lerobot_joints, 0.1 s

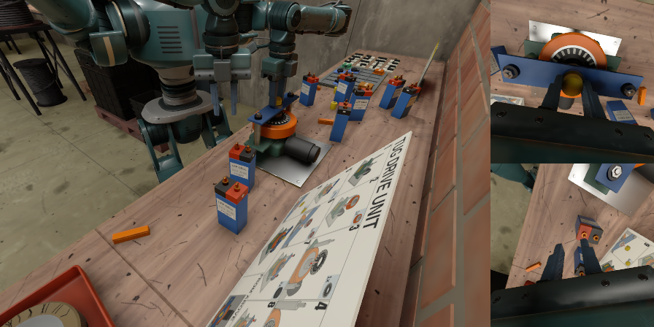R joints 121 24 -111 110 -65 75 110, 383 -57 1084, 0 0 -100, 54 84 1, 27. L joints 87 48 -81 131 -87 96 -84, 331 154 1034, 0 0 -100, -24 97 0, 31. Torso joints 440. Base. Camera 789 -303 1315, -62 46 -64, 59 80 1
{"right_j1.pos": 121.4, "right_j2.pos": 24.2, "right_j3.pos": -110.6, "right_j4.pos": 110.2, "right_j5.pos": -64.8, "right_j6.pos": 74.7, "right_j7.pos": 109.9, "right_grip.pos": 25, "left_j1.pos": 87.3, "left_j2.pos": 48.3, "left_j3.pos": -81.2, "left_j4.pos": 130.6, "left_j5.pos": -87.2, "left_j6.pos": 96.2, "left_j7.pos": -83.8, "left_grip.pos": 28, "t1.pos": 440.3, "forward.pos": 0.0, "left.pos": 0.0, "turn_left.pos": 0.0}

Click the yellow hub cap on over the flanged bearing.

{"right_j1.pos": 121.3, "right_j2.pos": 24.0, "right_j3.pos": -110.7, "right_j4.pos": 109.8, "right_j5.pos": -64.8, "right_j6.pos": 74.8, "right_j7.pos": 109.6, "right_grip.pos": 25, "left_j1.pos": 85.6, "left_j2.pos": 48.5, "left_j3.pos": -82.5, "left_j4.pos": 130.4, "left_j5.pos": -89.4, "left_j6.pos": 95.1, "left_j7.pos": -84.3, "left_grip.pos": 0, "t1.pos": 439.7, "forward.pos": 0.0, "left.pos": 0.0, "turn_left.pos": 0.0}
